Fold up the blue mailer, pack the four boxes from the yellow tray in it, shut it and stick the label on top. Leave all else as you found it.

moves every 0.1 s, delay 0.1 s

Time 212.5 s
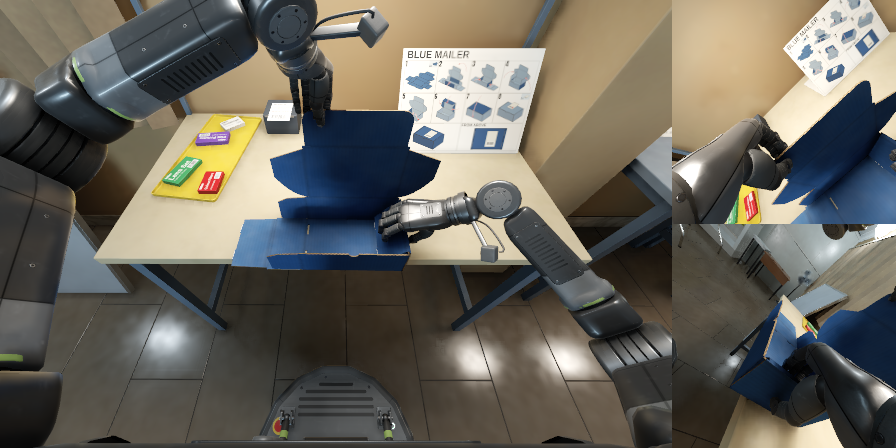C553 R536626333475596514403475503038t516524624i521575625m504578625r488579621l472575609e610602264 L492565357500600500483500401000t517455621i521442625m505443625r487446622l472445609e417541306 E500549

R502504500498500494500t499506499i500494499m500497499l500498500 Lr500499500
R500504500493500490500t500507499i500493499m500497500r500499500l500498500
R498504502486499485500t500507499i500492499m500496500l500497500
R496502502486499481500t501507499m500497500r500498500 Lt501483492i499515494m500502499r501505498
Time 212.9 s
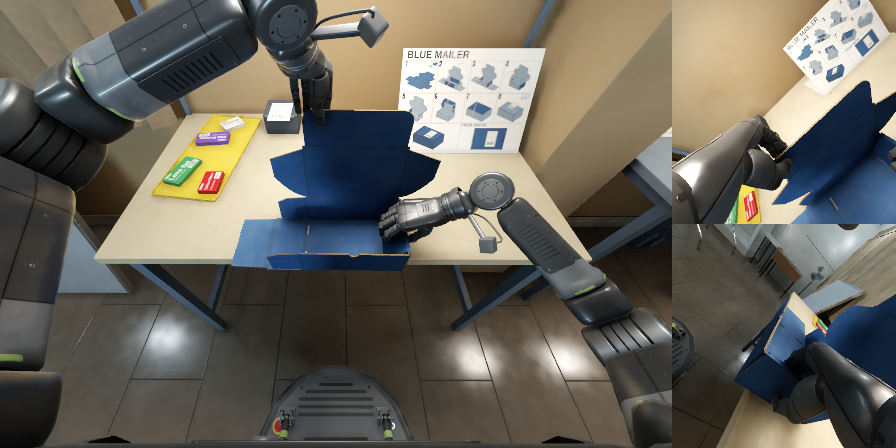C553 R537628333487599506401487501028t515529623i521571625m504574625r488578621l472572609e607599272 L492565357500600500483500401000t517455621i521442625m504443625r487445622l472445609e417542306 E500549

R496501501492499480500t501508498i500494499m500496499l500498500
R497500500498500484500t501511497i500494499m500496499r500498500l500497500 Lt501482491i500516493m500504498r500502500
Rt501512497i500493499r500498500
Rm500498500r500498500
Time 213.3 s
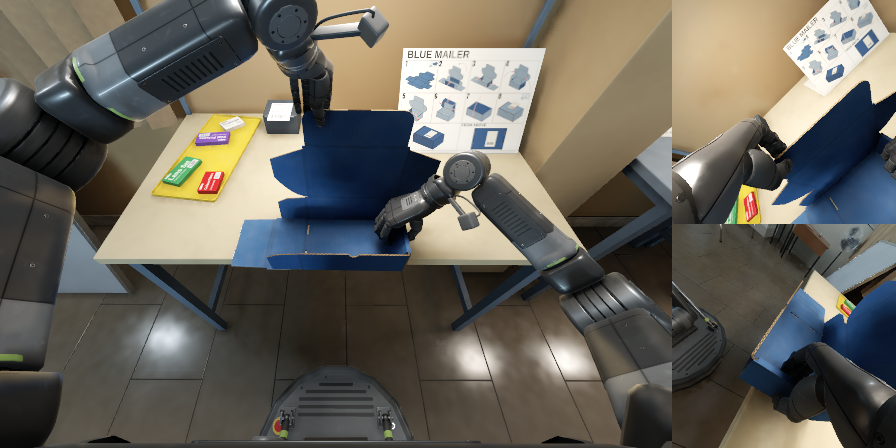C553 R537629333509600496400509501024t515530623i521568624m504570624r488576622l472570609e603596280 L492565357500600500483500401000t517455621i520442625m504443625r487446622l472445609e417541306 E500549

Rr500498500 Lr500499500
Rt500509497i500495499
Rt500511497i500494499r500498500
R501500499t501518494i499490498m500497499r500497500 Lt502483491i499515494m500502499r501504498
Rt501520493m500496499
Rt502521493i499488497m500495499r500497499l501498500 Lt501482491i499516494m500503499r500502500
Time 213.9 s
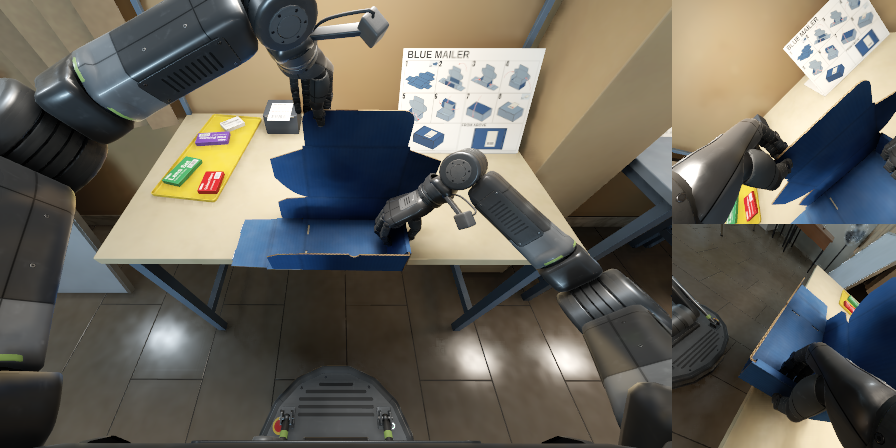C553 R537629333511599496401511501023t515531624i521567625m504569624r488572621l472568609e603595280 L492565357500600500483500401000t517454621i521442625m504443625r487445622l472445609e417541306 E500549

Rt502522493i500487497r500497499
Rt502523492i500486497m500494499
Rt502524491i500485496r500498500 Lm500504498r500499500
hold
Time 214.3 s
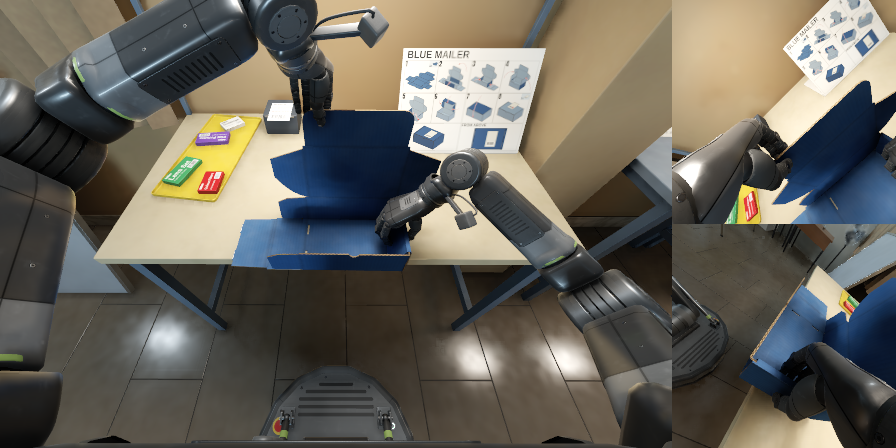C553 R537629333511599496401511501021t515532624i521567625m504569625r488569621l473566609e603595280 L492565357500600500483500401000t517454621i521442625m504443625r487446623l472445609e417542306 E500549

R501501499501500501500t503526490m501494498r500498500
R501501499501500505500t503528488i499484495m501492497r500498500l500499500 Lt501483492m500502500r501504498
R502501499501500509500
R503501499500500512500t503530487i499482495m500492497r500497500l500498500 Lt501482491m500504498r500502500
